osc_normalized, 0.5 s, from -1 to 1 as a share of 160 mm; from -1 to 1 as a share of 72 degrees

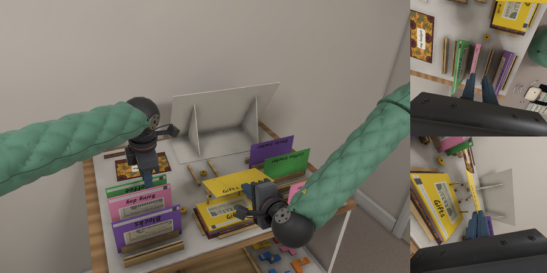R 711 -17 145, 96 0 -27, 27 0 96, 0. L 810 233 177, 13 0 -99, -99 0 -13, 16. Base. Camera 151 321 702, 80 -31 -52, -37 -93 -1

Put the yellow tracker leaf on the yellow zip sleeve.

[-0.030, 0.132, -0.352, 0.004, -0.127, 0.003, 0.99, 0.150, 0.138, -0.118, -0.001, 0.090, 0.004, 0.71, 0.000, 0.000, 0.000]
